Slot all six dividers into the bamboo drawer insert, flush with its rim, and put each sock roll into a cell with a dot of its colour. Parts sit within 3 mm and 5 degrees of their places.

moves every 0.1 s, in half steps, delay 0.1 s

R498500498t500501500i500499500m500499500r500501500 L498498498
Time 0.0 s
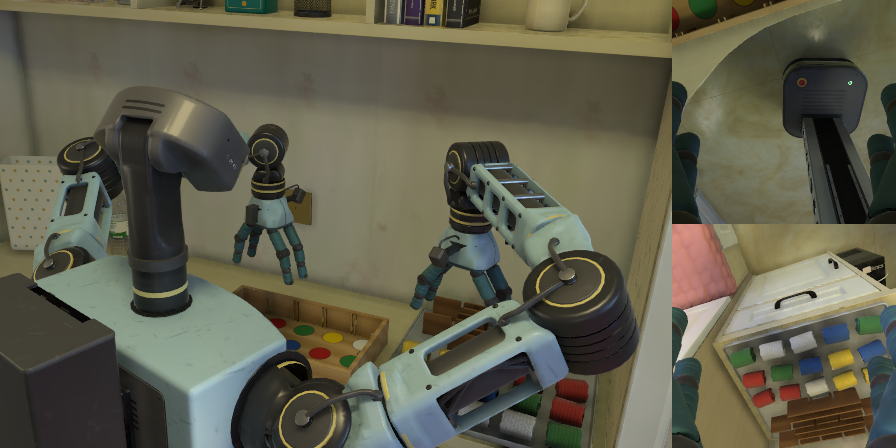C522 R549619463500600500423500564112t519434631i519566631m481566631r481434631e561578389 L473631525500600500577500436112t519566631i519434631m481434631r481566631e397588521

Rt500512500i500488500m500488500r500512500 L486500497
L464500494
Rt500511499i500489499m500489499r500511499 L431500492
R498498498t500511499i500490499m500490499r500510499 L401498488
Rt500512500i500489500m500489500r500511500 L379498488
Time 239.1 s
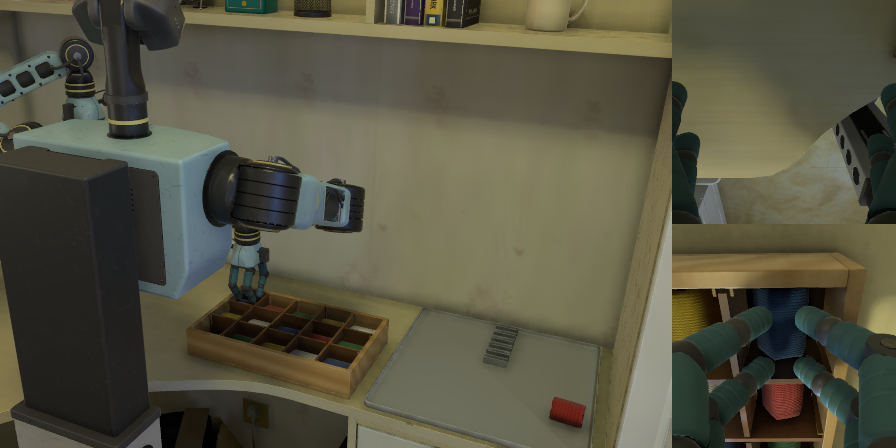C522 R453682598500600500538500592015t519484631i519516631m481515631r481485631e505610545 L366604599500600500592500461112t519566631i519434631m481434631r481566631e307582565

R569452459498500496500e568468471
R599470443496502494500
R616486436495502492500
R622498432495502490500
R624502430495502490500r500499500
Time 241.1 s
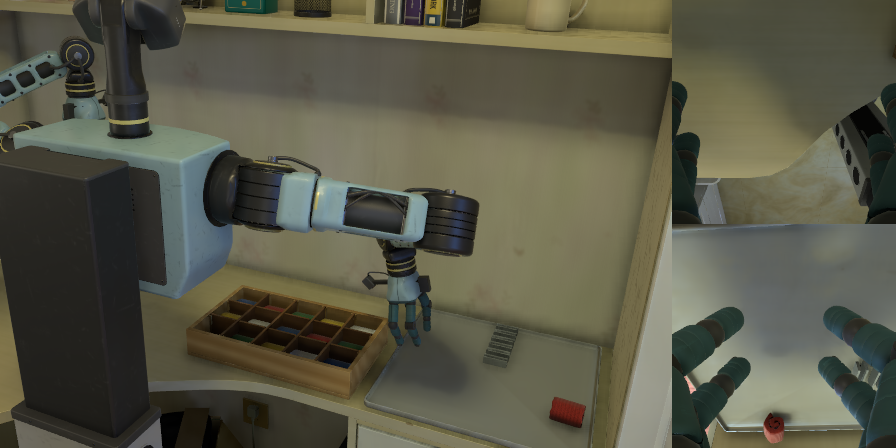C522 R550679545523597489543500590047t519468631i519531631m481531631r481469631e545593482 L367604598500600500592500461112t519566631i519434631m481434631r481566631e307582565

R622502430495500490500
R622502430495500490500
R622500432497502490500
R622500432497502488500
R622502432495502488500
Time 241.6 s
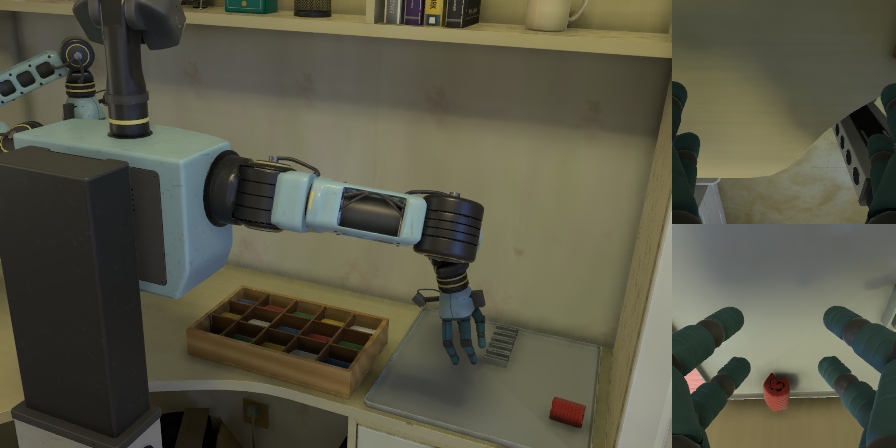C522 R575679531529595486543500590047t519468631i519531631m481531631r481469631e543591473 L367604598500600500592500461112t519566631i519434631m481434631r481566631e307582565

R620502432495502488500
R620502434495502490500
R620502434497502490500
R616500436497500490500
R597500446497500490500
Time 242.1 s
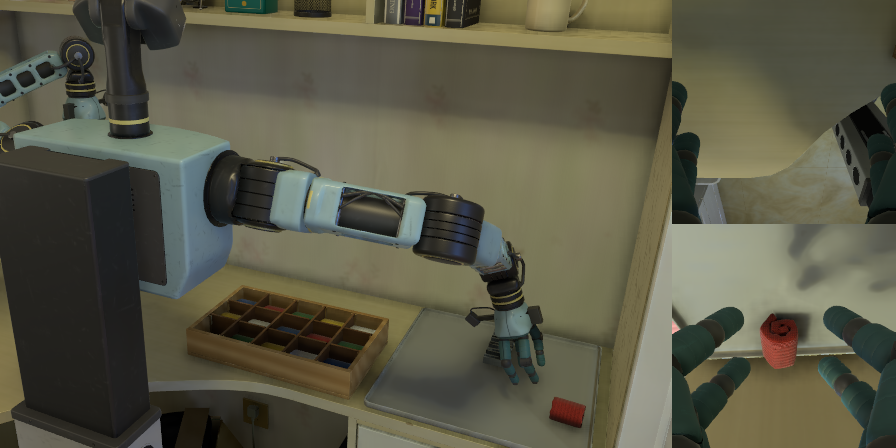C522 R601680517535592482545500589047t519468631i519531631m481531631r481469631e543591472 L367604598500600500592500461112t519566631i519434631m481434631r481566631e307582565

R573500457497500492500e505502518
R544498475
hold
hold
hold
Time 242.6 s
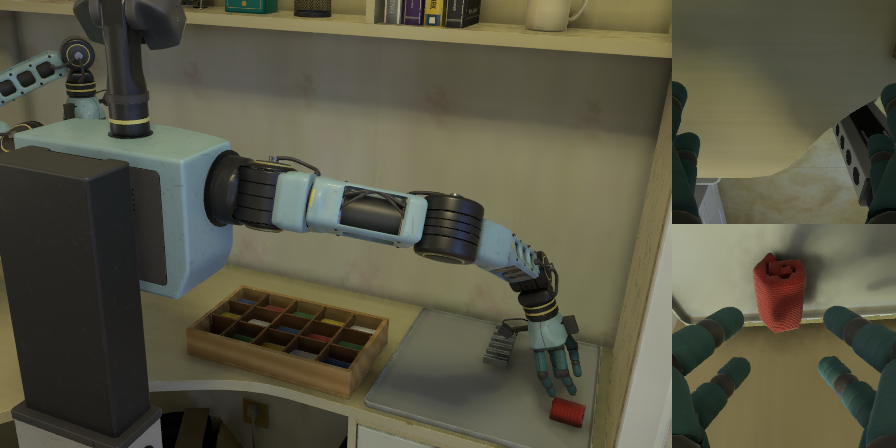C522 R611680512537591481545500589047t519468631i519531631m481531631r481469631e544592475 L367604598500600500592500461112t519566631i519434631m481434631r481566631e307582565

R498500498
hold
R504506496
R515516491
R527528484500502500500
R533538482
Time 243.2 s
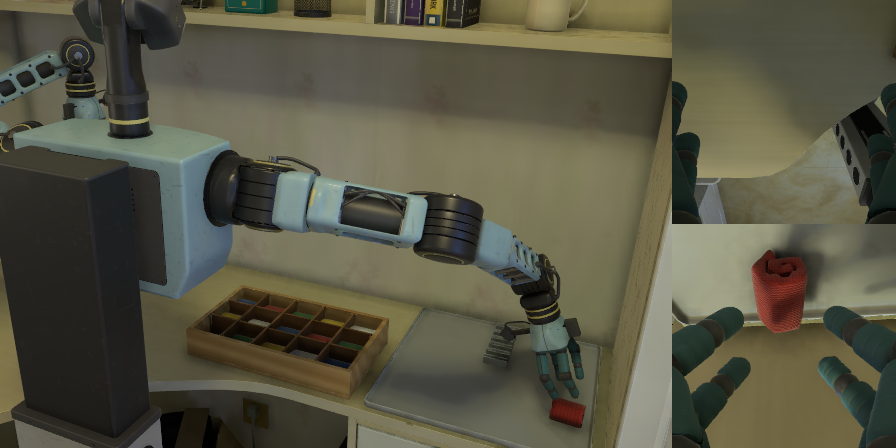C522 R614682510537591481545500589047t519468631i519531631m481531631r481469631e544593477 L367604598500600500592500461112t519566631i519434631m481434631r481566631e307582565

R531542482500502498500
R521540489
R512530493
R504516496
hold
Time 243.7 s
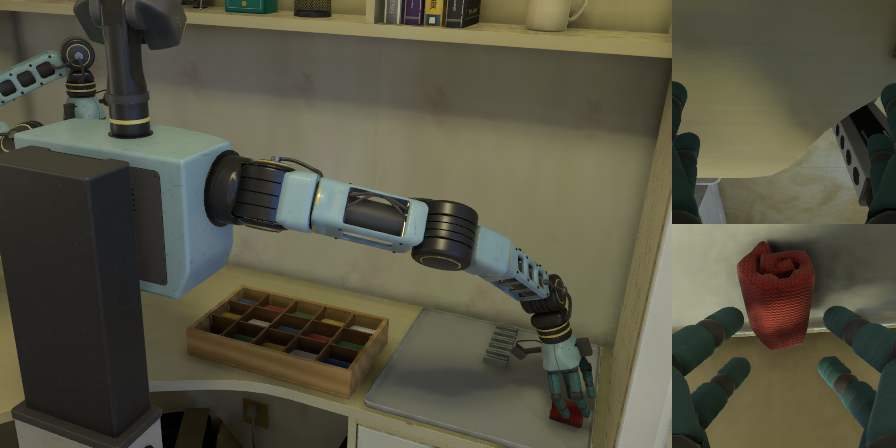C522 R618690508538591481546500589047t519468631i519531631m481531631r481469631e544598483 L367604598500600500592500461112t519566631i519434631m481434631r481566631e307582565

R498500498
Rt500511500i500490500m500495500r500510500
hold
Rt500500499i500500499m500495500r500505500
Rt500498499i500500499m500494500r500504500
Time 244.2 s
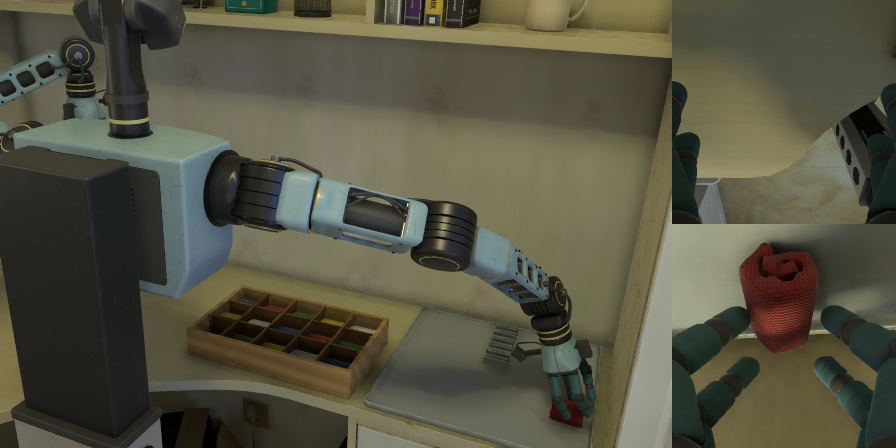C522 R618690508538590481546500589042t519472632i519530632m481527631r481477631e544598483 L367604598500600500592500461112t519566631i519434631m481434631r481566631e307582565

Rm500494500
Rt500503499i500496499m500498499r500503499
Rt500507499i500491499m500495498r500507498
Rt500510498i500486497m500490496r500511496
Ri500485497m500490497r500511497
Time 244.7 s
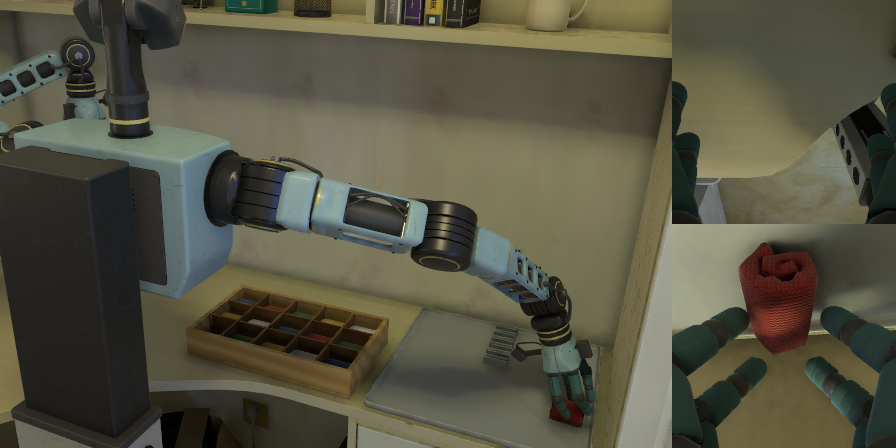C522 R618690508538590481546500589040t519473631i519529631m481519629r481484629e544598483 L367604598500600500592500461112t519566631i519434631m481434631r481566631e307582565

Rt500510498i500485496m500492497
Ri500485496m500495499
Rr500502499
Rm500499500
hold
hold
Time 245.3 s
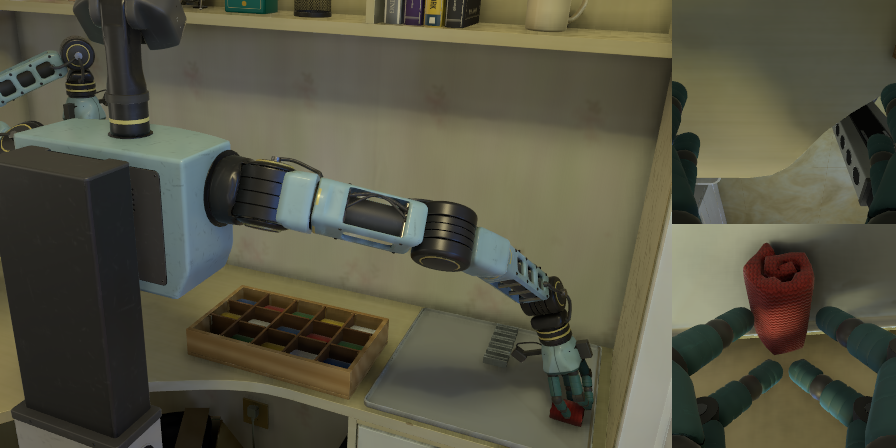C522 R618690508538590481546500589035t519475630i519526630m481511627r481492627e544598483 L367604598500600500592500461112t519566631i519434631m481434631r481566631e307582565

hold
R496498500
hold
R496498500
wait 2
R498474498t500509498i500487497m500498500r500502500
R498446498
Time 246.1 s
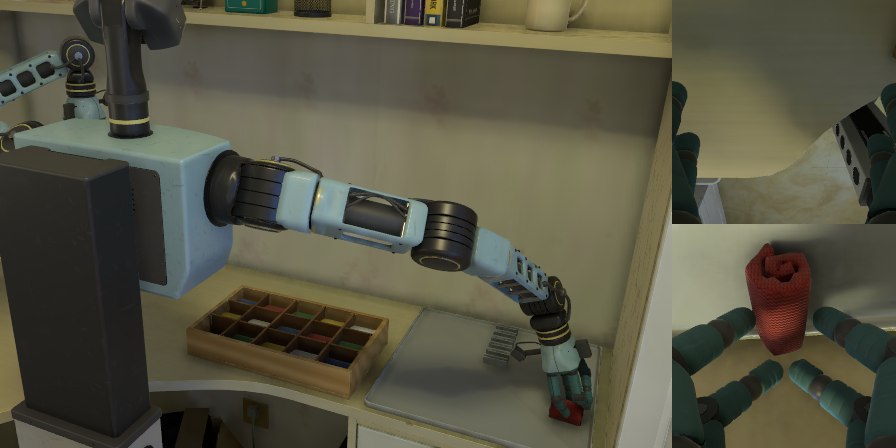C522 R618690508538590481546500589033t519476630i519525630m481511627r481492627e544598483 L367604598500600500592500461112t519566631i519434631m481434631r481566631e307582565

R496408500
R488386501
R455398511
R417424521500498500500
R386458534
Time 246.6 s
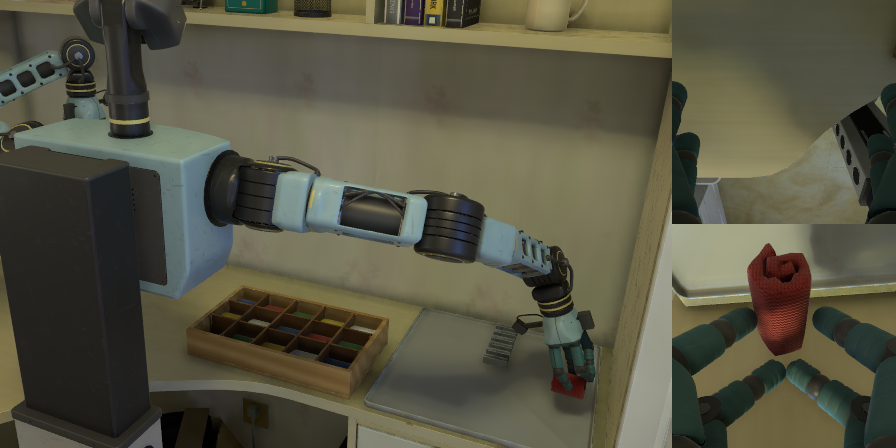C522 R614672509538590481546499589032t519477630i519525630m481509627r481493627e543589470 L367604598500600500592500461112t519566631i519434631m481434631r481566631e307582565

R370478541
R362492541
R358496541500498502500
R356500541i500488497m500501500r500499500
R356500541t500507499
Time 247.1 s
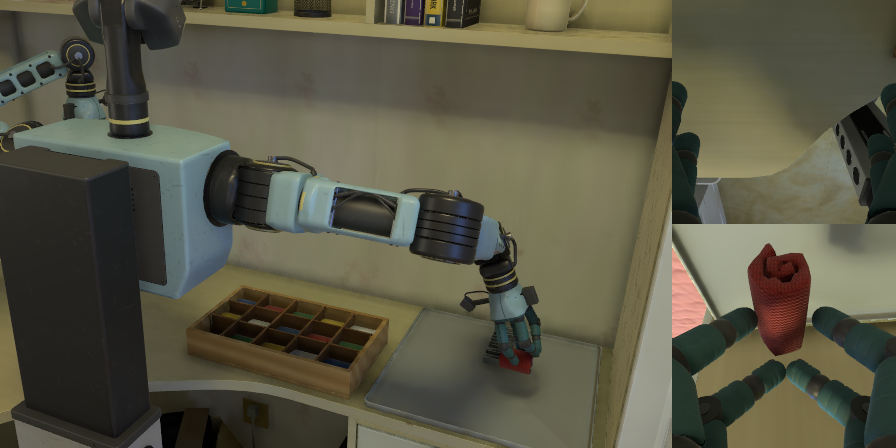C522 R587668518539590482544499590031t519477630i519525630m481509627r481493627e541587463 L367604599500600500592500461112t519566631i519434631m481434631r481566631e307582565

R358500541i500489498
R358500541498498502500
R358500541
R358500541t500506499i500490498m500502501r500499501
R356500541t500505498i500491497m500503501r500498501
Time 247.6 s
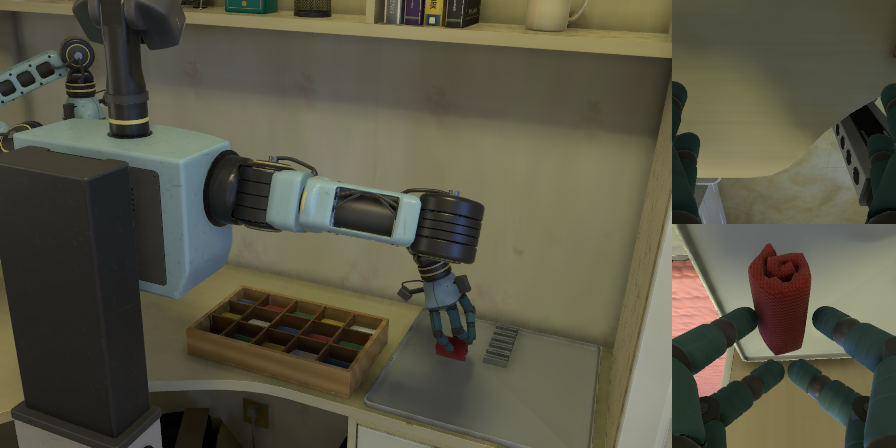C522 R558668527539590482543499590032t519477631i519525631m481510627r481492627e542589468 L367604599500600500592500461112t519566631i519434631m481434631r481566631e307582565

R356500541500498502500t500504499i500492498r500497502e517518577
R358500541i500493498m500503501r500497501
R360500541t500505499i500491498m500501501r500499501
R358500539t500506498m500499500r500501499
R358500541500498502500t500507498i500489497r500502499
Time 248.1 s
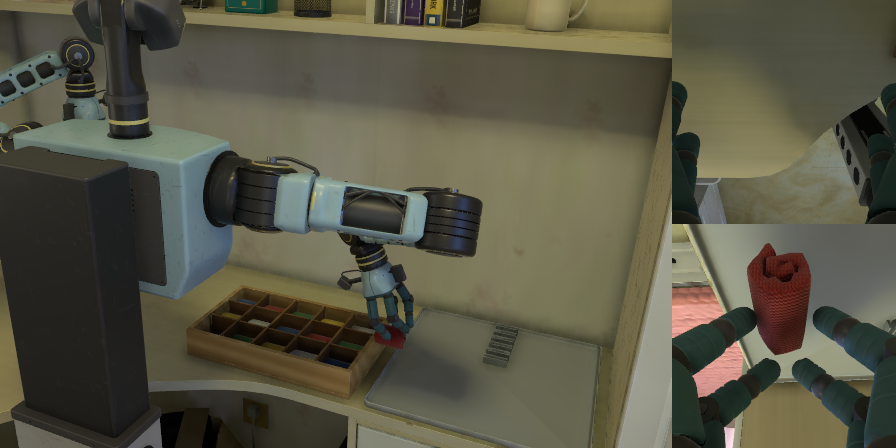C522 R529668536539590482542499591033t519476631i519525631m481513629r481490629e545593487 L367604599500600500592500461112t519566631i519434631m481434631r481566631e307582565

R358500539
R358500539500498502500e467532636
R358498539500498502500m500499499
R358498541e439524640
R358500541500498502500e425504643
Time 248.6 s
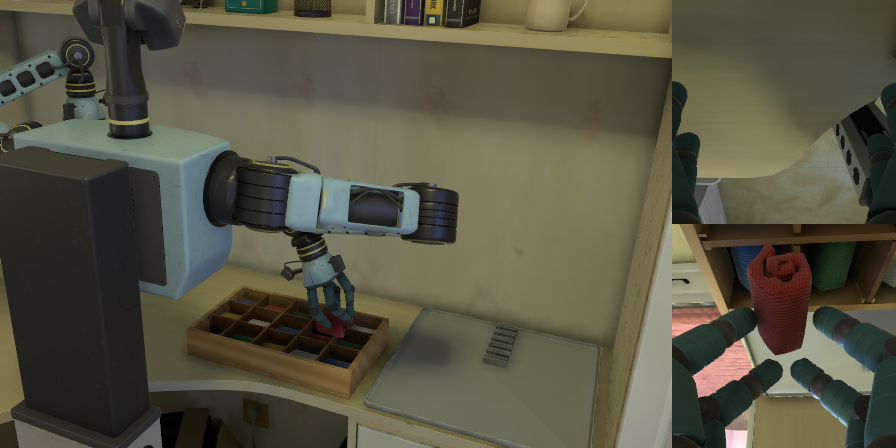C522 R500668545539590483541499591032t519477631i519525631m481512628r481491628e538600515 L367604599500600500592500461112t519566631i519434631m481434631r481566631e307582565

R358500541e409484644
R360498539500498502500e395474635
R360498539e388472620
R360498539500498502500e382486600
R362500539e377500582
